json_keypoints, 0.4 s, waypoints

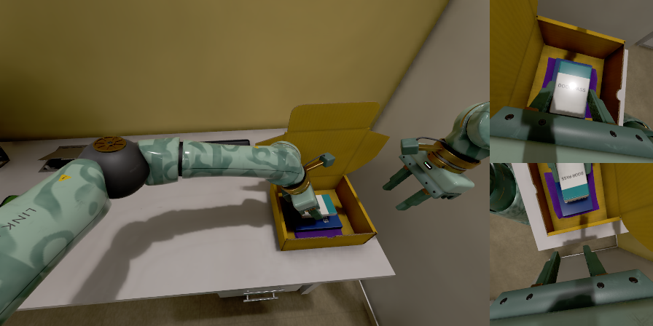R 395 -388 153, 0 21 -98, 100 -1 0, 45. L 431 -218 78, -2 -55 -84, -100 1 2, 61. Base. Head -5 48. Camera 175 -7 549, 67 -6 -74, -9 -100 0
{"right": {"points": [395.1, -413.4, 270.2, 362.6, -387.7, 153.0, 427.6, -388.3, 152.9]}, "left": {"points": [433.9, -152.6, 178.9, 390.7, -217.6, 79.1, 471.9, -218.7, 77.7]}, "base": [0.0, 0.0, 0.000], "head": [-0.087, 0.836]}

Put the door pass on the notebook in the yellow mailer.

{"right": {"points": [394.9, -413.3, 270.3, 362.5, -387.6, 153.1, 427.5, -388.2, 153.0]}, "left": {"points": [434.3, -155.2, 146.7, 394.7, -220.3, 46.6, 470.0, -220.9, 45.6]}, "base": [-0.1, -0.1, 0.000]}
